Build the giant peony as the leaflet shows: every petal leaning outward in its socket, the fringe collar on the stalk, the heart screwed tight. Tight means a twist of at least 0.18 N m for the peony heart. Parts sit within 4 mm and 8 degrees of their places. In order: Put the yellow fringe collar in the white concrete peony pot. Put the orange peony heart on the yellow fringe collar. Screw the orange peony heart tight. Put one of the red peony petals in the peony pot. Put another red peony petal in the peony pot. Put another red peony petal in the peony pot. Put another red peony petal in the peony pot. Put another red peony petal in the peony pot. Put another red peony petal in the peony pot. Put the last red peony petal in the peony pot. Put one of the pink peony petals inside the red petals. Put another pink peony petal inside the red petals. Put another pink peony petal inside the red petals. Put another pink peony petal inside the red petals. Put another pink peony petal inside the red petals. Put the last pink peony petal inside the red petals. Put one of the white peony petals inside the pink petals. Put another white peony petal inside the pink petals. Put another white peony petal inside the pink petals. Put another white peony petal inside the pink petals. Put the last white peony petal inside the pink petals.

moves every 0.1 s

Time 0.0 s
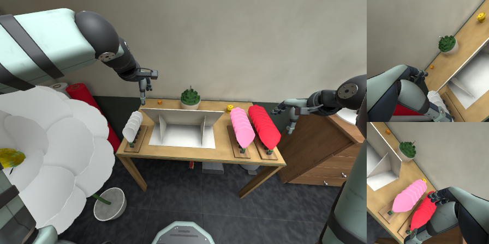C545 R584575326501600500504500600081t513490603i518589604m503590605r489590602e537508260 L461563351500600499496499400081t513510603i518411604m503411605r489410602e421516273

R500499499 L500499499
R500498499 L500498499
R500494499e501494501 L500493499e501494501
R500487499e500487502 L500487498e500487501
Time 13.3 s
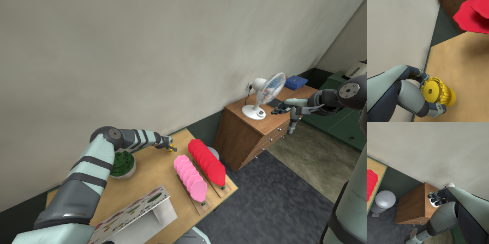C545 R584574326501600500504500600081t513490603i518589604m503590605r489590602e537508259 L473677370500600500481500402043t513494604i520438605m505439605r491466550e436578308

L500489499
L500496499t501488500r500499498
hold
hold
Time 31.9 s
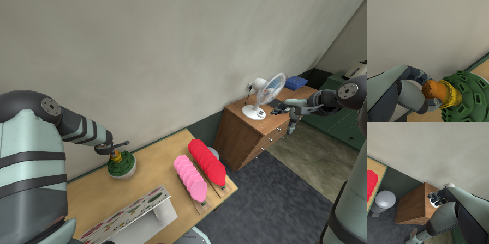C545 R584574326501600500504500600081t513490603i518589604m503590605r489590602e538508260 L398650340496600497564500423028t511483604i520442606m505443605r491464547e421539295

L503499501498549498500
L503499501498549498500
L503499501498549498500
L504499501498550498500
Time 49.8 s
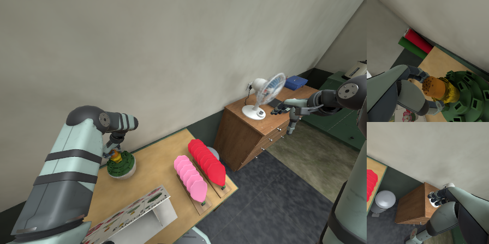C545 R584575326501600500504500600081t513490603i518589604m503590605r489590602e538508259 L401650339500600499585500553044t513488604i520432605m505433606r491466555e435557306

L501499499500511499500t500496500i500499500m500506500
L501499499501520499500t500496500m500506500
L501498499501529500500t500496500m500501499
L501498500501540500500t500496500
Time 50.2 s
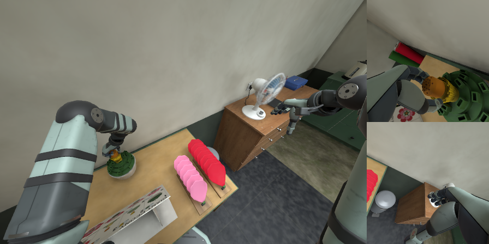C545 R584575326501600500504500600081t513490603i518589604m503590605r489590602e538508260 L401650339501600499594500533038t513485604i520431605m505437606r491466555e434550304

L501499501501547499500t500496500m501500499
L501498500500549499500m501501500
L502498500500549500500t500497500m501501500
L502498500501549500500t499497500m501501499
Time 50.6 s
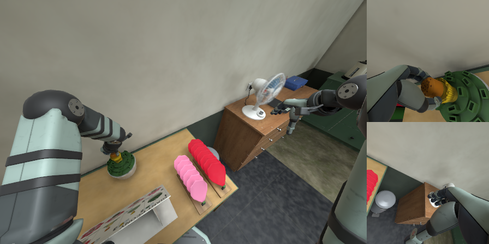C545 R584574326501600500504500600081t513490603i518589604m503590605r489590602e538508260 L401650339500600498589499455037t513480604i520430605m505432606r491466555e429541299

L501499499501549499500t499497500
L501499498500549499500t500497500m501502499
L500498498500549500500t500497500m500501500
L500498499501549500500t500497500
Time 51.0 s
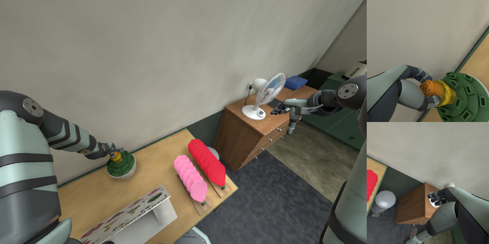C545 R584575326501600500503500600081t513490603i518589604m503590605r489590602e538508260 L401650339501600498535498406034t513477605i520430605m505431605r491466555e413537290

L501499500501549500500t500495499i499504500m500504500r500500499
L501499501500549500500t501487496i499508499m500508498r500500497
L501499501500550500500t501480493i499511499m500511497
L501499501501550499500
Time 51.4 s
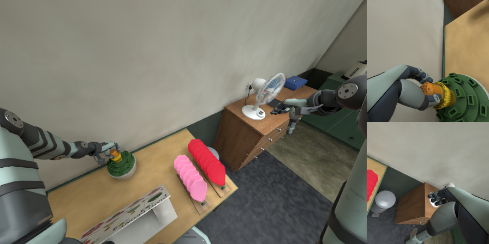C545 R584575327501600500504500600081t513490603i518589604m503590605r489590602e538508260 L401650339500600499461498408027t516476604i519438605m505435605r491466553e403543288

L501498502501550499500t498479493i500506499m500509498r500500498
L502498503501549499500r500500498
L504498502501543499500t495480493r500500498
L505498502501536500500r500500498
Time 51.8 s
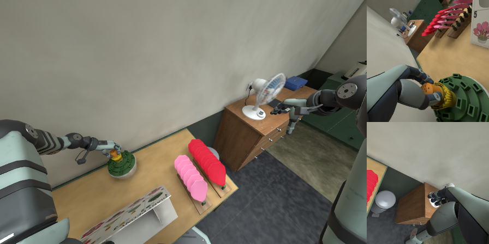C545 R584574327501600500504500600081t513490603i518589604m503590605r489590602e539508261 L400650339500600500411500455023t519475604i519442604m504437605r491466551e400555291

L506498501500529500500t494480493r500500498
L506498501500522499500t493480493i500501500r500499498
L506498501500513499500r500499498
Li500501500
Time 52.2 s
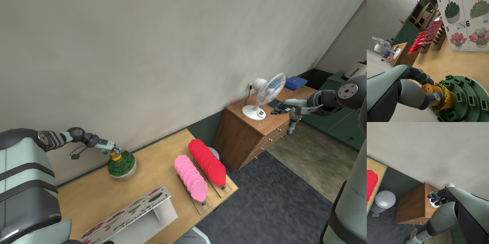C545 R585574327501600500504500600081t513490603i518589604m503590605r489590602e539508260 L400650338500600499401500486023t518475604i519443604m504438605r491465548e399563291

Lt492480493r500499499
Lr500499499
L502499499500500500500
Lt493480492m501506498
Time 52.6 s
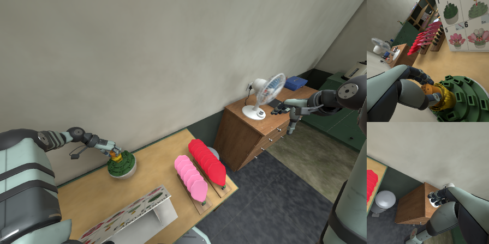C545 R585574327501600500504500600081t513490603i518589604m503590605r489590602e539508260 L399650337500600500401500487023t516475604i519443604m504436605r491464547e398563291

Lm501508498
hold
Lt496483494m501508498
L507498503500498500500t498492498m500504499
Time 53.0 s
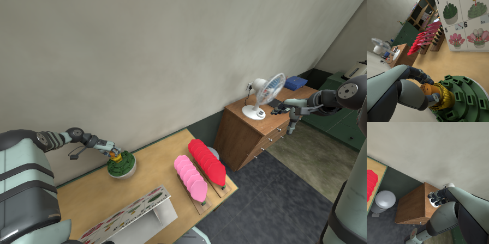C545 R585574327501600500504500600081t513490603i518589604m503590605r489590602e539508260 L399650337500600500401500487023t515474604i519443604m505436605r491464547e398563291

L510498504500495500500t500501500i500499500m499500500
L510498505500486500500m499499500
L507499504500477501500m500498500
L505499502500465501500t498496499i500498500m500497500
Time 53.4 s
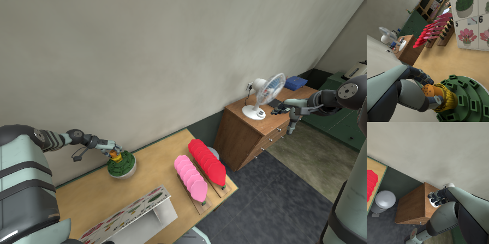C545 R585575327501600500504500600081t513490603i518589604m503590605r489590602e539508260 L400650338500600500406500466031t516482605i519442604m504435605r491464547e400558291

L504499502500454500500t499496499i500497500m500497500
L503499501500449500500t499500499i500494500m500494500r500501501
L502498500500447500500t498507499i500490501m500491500r500501504
L502498500499446500500t497511499i500490501m501492500
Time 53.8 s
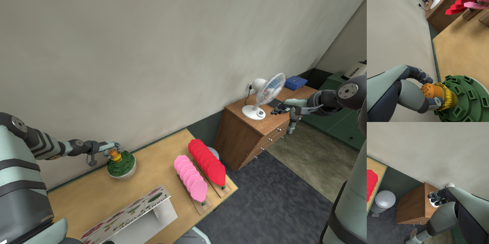C545 R584575326501600500504500600081t513490603i518589604m503590605r489590602e538508260 L401650339501600501445501417036t515483604i519438604m505431605r491465548e402544287

L502499500499447500500i500494501m501496501r500501505
L502499500500450501500t499505500m501500500r500501504
L502499500500453501500m500502500r500501504
L502499500500454500500m500503500
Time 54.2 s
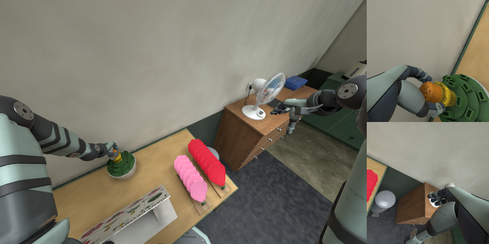C545 R584575327501600500504500600081t513490603i518589604m503590605r489590602e538508260 L401650340501600500529500404052t512493604i520430605m505426605r491466554e413537290

L502499500500455500500i500499500m500503500
L501500501500454500500m500503500
L501500501500451500500
L501500501500448501500
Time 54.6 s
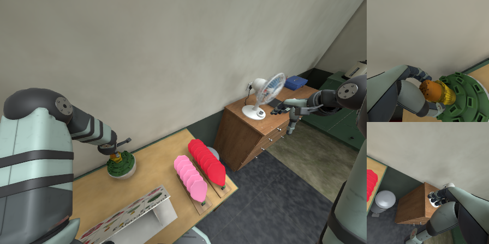C545 R584575326501600500504500600081t513490603i518589604m503590605r489590602e538508260 L401650340501600500585499447051t513493604i520429605m505428605r491466555e427540298

L500500501500447501500
L500500500500446500500
L500500499500446500500
L500500499500450500500
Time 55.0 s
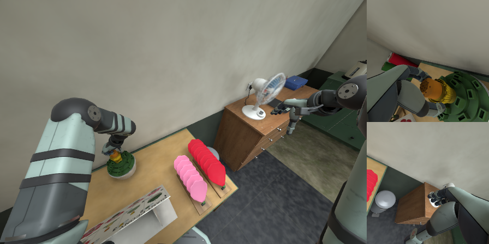C545 R584575326501600500504500600081t513490603i518589604m503590605r489590602e537508259 L401650341500600501596500526051t513493604i520429605m505429605r491466555e434551304

L500500498500458500500
L501500498500470500500i500501500
L501500498500484500500
hold
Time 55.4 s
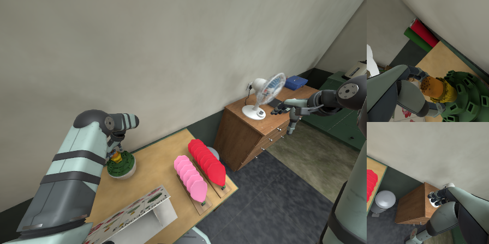C545 R584575326501600500504500600081t513490603i518589604m503590605r489590602e538508259 L401650341500600501574500567051t513493604i520429605m505429605r491466555e436561307

hold
hold
L500499499t500497500i500502500m500502500
L500499499500502500500t500494500i500505500m500505500
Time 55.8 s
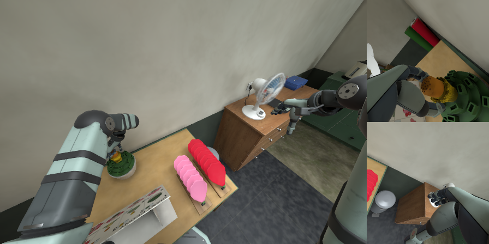C545 R584575326501600500504500600081t513490603i518589604m503590605r489590602e538508260 L401650341500600501574500568051t513493604i520429605m505429605r491466555e436562307

L501499499500504500500i501500500
L501499499500506500500t500495500i500499500m500505500
L501499499500510500500t500496500i500499500m500499500
L500499500500518500500t500496500m500499500
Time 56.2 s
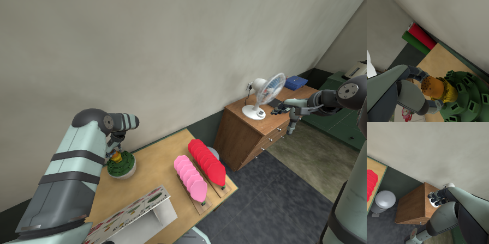C545 R584575326501600500504500600081t513490603i518589604m503590605r489590602e538508260 L401650341500600500580500560043t513486604i520429605m505433605r491466555e436559307

L500499500500527500500t500496500m500499500
L501499500500538500500
L501498500500546499500t500497500
L501498500500548499500t500497501m501501500
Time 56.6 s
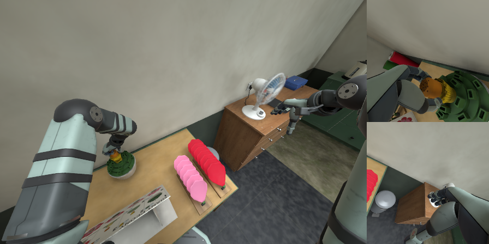C545 R584575326501600500504500600081t513490603i518589604m503590605r489590602e538508260 L401650341500600500600500509041t513482604i520429605m505429606r491466555e434548303

L501499499501549500500m501501500
L501499499501549500500t500497500
L501499499501549500500t500496500
L501499499500549500500t500495500m500501500
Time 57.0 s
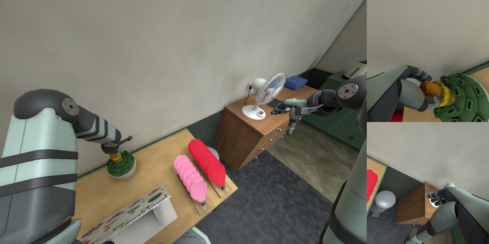C545 R584575326501600500504500600081t513490603i518589604m503590605r489590602e538508260 L401650341500600500579500438037t513479605i520429605m505429606r491466555e426539297

L499498499500548501500
L498498499500548500500t500496500
L498499499500548500500t499498499i500501500m500502499
L498500500500549500500t499492497i500505500m500505499r500500499
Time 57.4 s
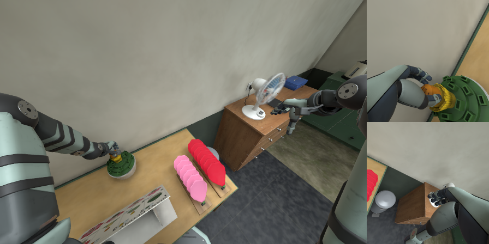C545 R584575326501600500503500600081t513490603i518589604m503590605r489590602e538508260 L402650341500600499526499403035t515477605i520429605m505430606r491466555e411538290

L498499501500550501500t499485494i499508499m500509498r500500497
L498499501501550501500t499479492i499510499m500510498
L498499502501550500500
L499499502500550500500t496482494i500506500m500506499r500500498
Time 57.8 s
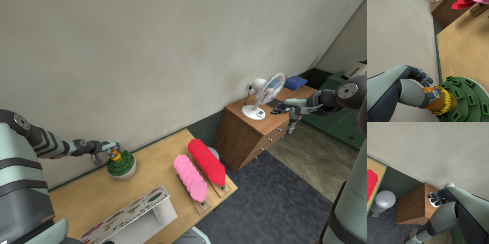C545 R584575327501600500504500600081t513490603i518589604m503590605r489590602e538508261 L402650341500600500444500417014t521466601i519439605m505440603r491466552e402546290

L499500502500548501500i500505499m500504499r500500498
L499500502501546500500t493491497i500505499m500504499r500500498
L498500500500537500500t493495499i500504499m500504499r500500498
L498502499499527501500i500503500m500504500r500499498
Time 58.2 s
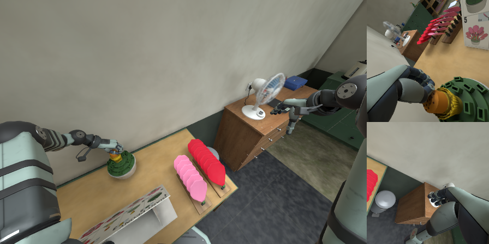C545 R584575327501600500504500600081t513490603i518589604m503590605r489590602e537508261 L402650340500600502405501469000t521451596i519444604m505445602r491466550e400558293

L498502500499517501500t494500502i500504500m500504500r500499498
L499502499499510500500t494504504i500502500m500501501r500499498
L499501499499505500500t493511506i500499500m500497502r500499498
Lt494513506i500498500m500496502
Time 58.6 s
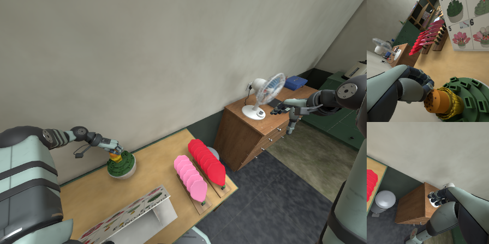C545 R584575327501600500504500600081t513490603i518589604m503590605r489590602e538508260 L403650340500600501401500486000t519451598i519443605m505448603r491465548e400562293

L498502500499501501500t494512506r500499501
Lt495507504i500502500m500501500r500500502
Lt496499500i500507499m500505498
Lt497494497i499509498m500507497
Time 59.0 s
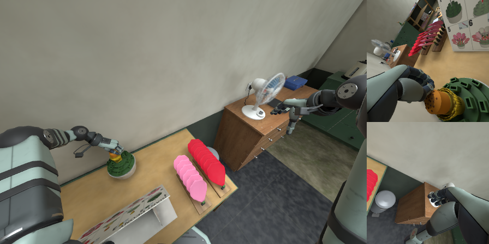C545 R584575327501600500504500600081t513490603i518589604m503590605r489590602e537508260 L402649340500600501401500488000t518452599i519443605m505447604r491465549e399562293

Lm500506497r500500499
L498502499t497501501i500505499m500501500r500499498
Lt496510505i500501500m500496503
Lt496512505i501500500m500494503
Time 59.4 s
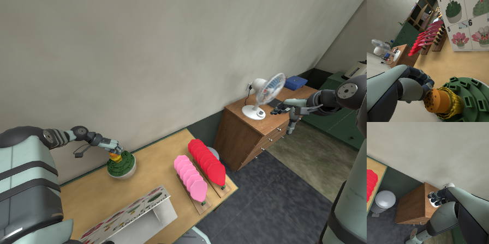C545 R584575327501600500504500600081t513490603i518589604m503590605r489590602e538508260 L403650340500600502401500488000t517450598i520444605m505450603r491464547e400562293

Lt496510504i500501500m500497501r500501501
L499500499500500500500t497501501i499506499m500503499r500501502
Lt498494497i499510497m500508497
Lr500499500
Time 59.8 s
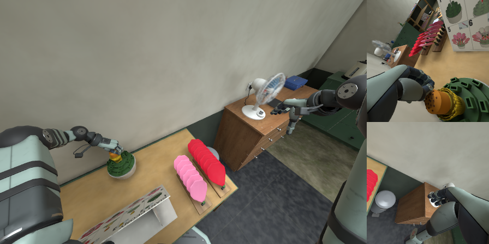C545 R584575327501600500504500600081t513490603i518589604m503590605r489590602e538508260 L403649340501600502401501488000t516451599i520445605m505450603r491465549e400562293

Lt499493497r500499499
Lt499495497i499508498
Lr500500499
L501499499500500500500r500500499
Li499508498
